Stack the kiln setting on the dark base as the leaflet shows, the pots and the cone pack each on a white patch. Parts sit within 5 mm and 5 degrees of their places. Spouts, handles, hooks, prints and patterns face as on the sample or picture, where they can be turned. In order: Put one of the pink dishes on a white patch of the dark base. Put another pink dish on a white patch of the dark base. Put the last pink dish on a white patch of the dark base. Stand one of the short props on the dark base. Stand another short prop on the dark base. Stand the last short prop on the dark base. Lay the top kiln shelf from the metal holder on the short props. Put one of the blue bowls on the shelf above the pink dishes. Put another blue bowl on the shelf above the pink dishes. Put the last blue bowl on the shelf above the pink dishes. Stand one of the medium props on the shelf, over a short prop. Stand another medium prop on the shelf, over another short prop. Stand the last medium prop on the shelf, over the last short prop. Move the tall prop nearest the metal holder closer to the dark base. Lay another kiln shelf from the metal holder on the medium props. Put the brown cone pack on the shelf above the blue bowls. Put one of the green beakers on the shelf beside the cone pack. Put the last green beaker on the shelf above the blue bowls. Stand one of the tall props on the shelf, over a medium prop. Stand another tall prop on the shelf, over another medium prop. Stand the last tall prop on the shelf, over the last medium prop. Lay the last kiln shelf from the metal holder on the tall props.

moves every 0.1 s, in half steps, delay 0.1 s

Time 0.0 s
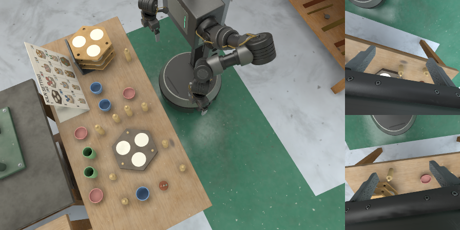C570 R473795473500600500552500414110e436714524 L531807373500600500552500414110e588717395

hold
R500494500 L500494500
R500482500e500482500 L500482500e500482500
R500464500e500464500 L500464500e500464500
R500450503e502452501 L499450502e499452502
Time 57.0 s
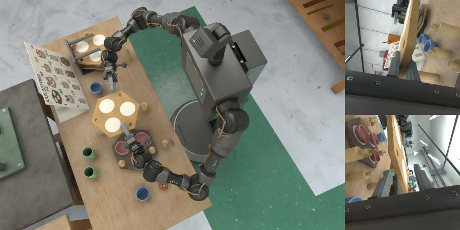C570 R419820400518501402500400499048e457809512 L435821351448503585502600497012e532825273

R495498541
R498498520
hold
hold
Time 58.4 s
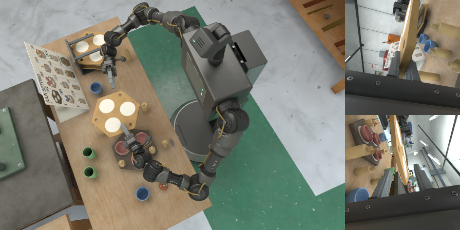C570 R417822407519503402503400498048e457806515 L436821350447503585502600498012e535825272

R478526513521496531500 L536514463504478505500
R478526513524494535500 L542518453506470506500
R476526514525494536500 L548524447507466504500
R474528513526496534500 L550526443506464506500
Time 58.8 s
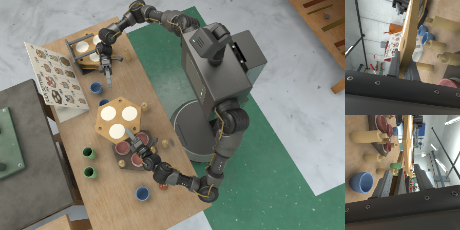C570 R412827409520521404524404484048e452799513 L443826342432503574502600498012e553830271

R473528514526496534500 L551526444504466505500
R475528515524496535500 L551526444504466505500
R474526517524496535500 L549526445503466506500e596510515
R475526515524496535500 L547532449503474506500
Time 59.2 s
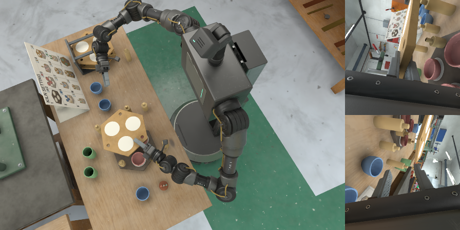C570 R407833412515541410547417470048e448793512 L453832330415504553503600498012e574833272

R470524515525496536500 L544534456503482506500
R470526515525496533500 L534538466
R470526515525496533540e487476495 L524534479
R472526516524496535540 L512528491
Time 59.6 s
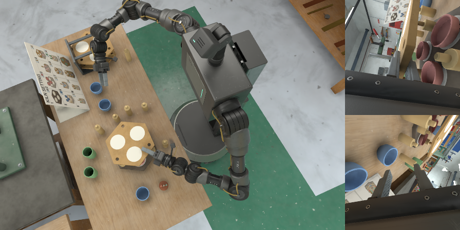C570 R401839415505558419565436459048e445789511 L461841321410503543503600499012e585832273

R471524518525496536540 L505520499503500506500
R471524518524496535530 L502508501
R470522515524496535500
R472524516524496535500
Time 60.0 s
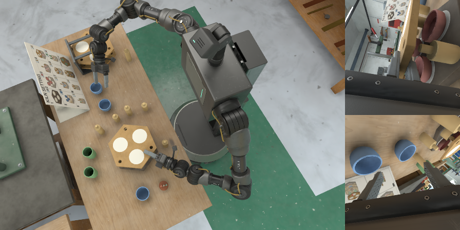C570 R394844418492570430580462453097e444787510 L462846320410503543503600499012e585833274

R469522517524496535500
R468522518524496535500
R468522518523496532500
R469522517516498521500
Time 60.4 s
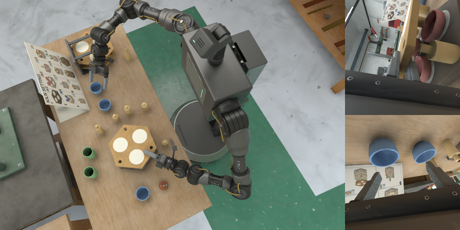C570 R388849421476577442587491451097e443787509 L462846320410503543503600499012e585833274

R471522513508498510500
R483514509502500504500
R495504504
hold
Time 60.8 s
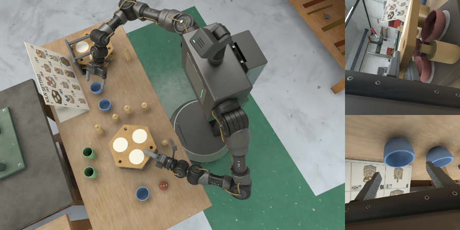C570 R383853423471579446588500452097e443788508 L462846320410503543503600499012e585833274

hold
hold
R498512496 L499500502
R497526494 L499508502
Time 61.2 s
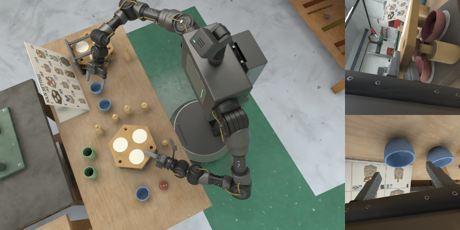C570 R383852423470579446588500452097e443788508 L462846320410503543503600499012e585833274

R494544490502500501500 L499514502504500509500
R492554490 L502516501
R494546490 L502520501
R497530494500500500460 L502520501503500506500
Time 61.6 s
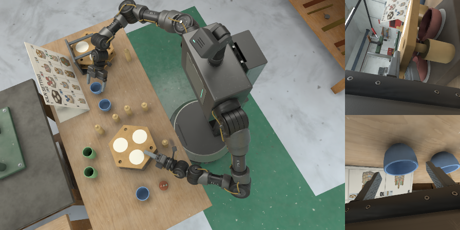C570 R381862421470579446588500452097e442793504 L462850320410502543502600499012e585835276

R499514497500500500460 L501516503
R500506500500500500460 L501510503
L501504503
L502500501502500504510
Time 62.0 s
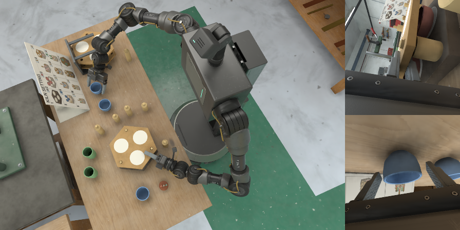C570 R381865421471579446588500452097e442794503 L462854320410500543500600500012e585836278

L502500501501500503509
R502498501500500500460 L500502500500500500500
R500498500500500500460
R500498500500500500490
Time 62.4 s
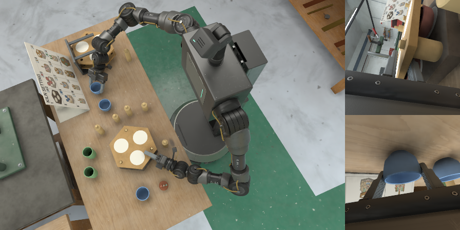C570 R381865421471579446588500452071e442794503 L461854321410500543500600500021e585836278

R500498500500500500490
R500498500500500500490
L502500501
hold
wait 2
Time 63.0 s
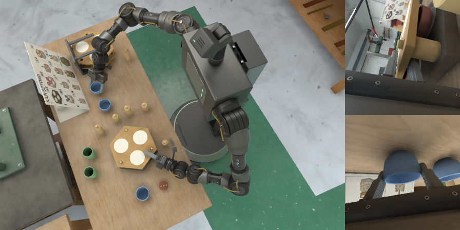C570 R381865421471579446588500452071e442794503 L462854321410500543500600500021e585837278

hold
R500484500 L516500493
R501464498 L531500486
R505434491499498502500e494464510 L548500477
R513414482499494502500 L558500472
R522408459500490500500 L569496466493502500500
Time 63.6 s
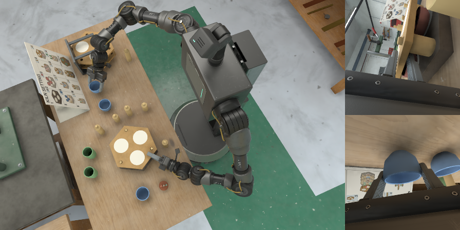C570 R381856420470579446588501453071e441788504 L468854317410500543500600500021e592832276

R532418438501486498500 L575490467485506498500
R544442414500484500500 L560478473474510496500
R548464403500482500500 L539468481467512497500
R552478396500482500500 L518456485462514498500
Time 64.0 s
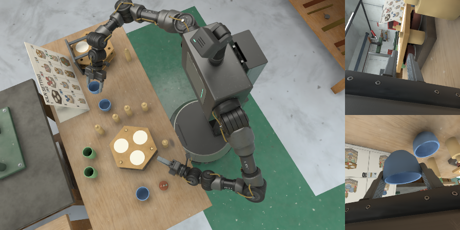C570 R389841406476579443592501461071e436785497 L482851311412507547501599487021e601818266

R552484396500482500500 L504454486461514496500
R554488397498484499500e473500428 L491458476461514496500
R555488395498482499500e474496422 L486466464461514496500
R554488393500482500500 L482476455461514496500
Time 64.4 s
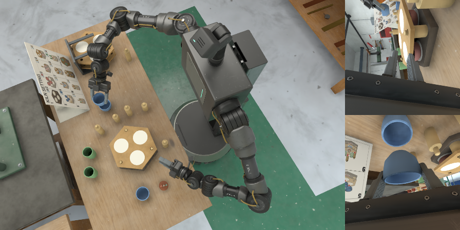C570 R399838385483579441596500473071e430785482 L482843308417523551501592461021e597804256

R553488394500484500500 L481482449461514496540
R555488395500484500500 L479488448459514495540
R554486397500484500500 L479488448459514495540
R554486397500482500500 L479490448461514496540
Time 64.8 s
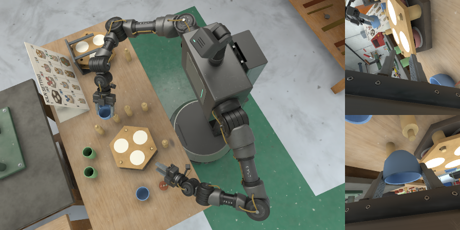C570 R410836364490579439599500484071e427785464 L478840298423540550499577437045e591795250

R554488397500482500500 L480492444461514496540
R553488399500484500500e501486403 L480494444461514496529
R554488397500484500500e507486402 L479494446461514496500
R551496402499488502500e513494408 L479494446461514496500
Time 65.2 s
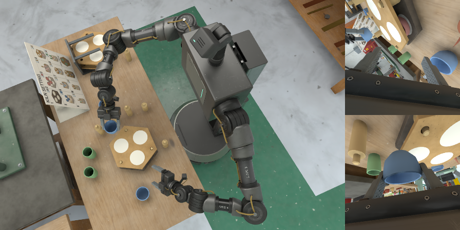C570 R421834343498579439600500496071e427783443 L474838286429555544494557418096e584792247

R545510415500492500500e517502420 L477496445461512496500
R529520443 L475502444459512494500
R515526471 L473508447459514494500
R504522493 L473518452459514494500
